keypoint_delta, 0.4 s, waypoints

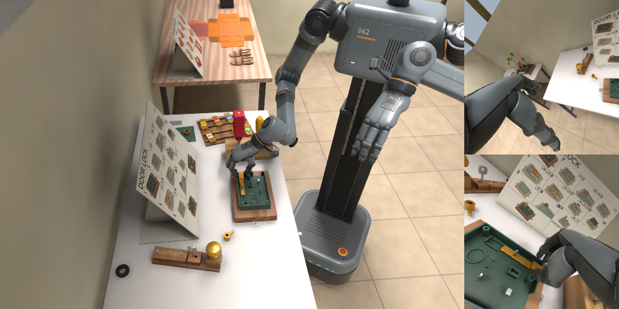R 27 932 891, -4 100 -2, -100 -4 -6, 22, tips 16 28 122, 25 67 124, 6 67 123, -14 43 56. L 346 581 663, 0 100 0, 62 0 78, 96, tips 17 13 122, 29 -106 123, 6 -107 125, -18 -107 121. Base. Camera 1005, 0 69 73, 100 1 0

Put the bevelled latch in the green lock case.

R507474497511500503490499496t501493501i500502500m500506501r500499505 L500500500 B500500500
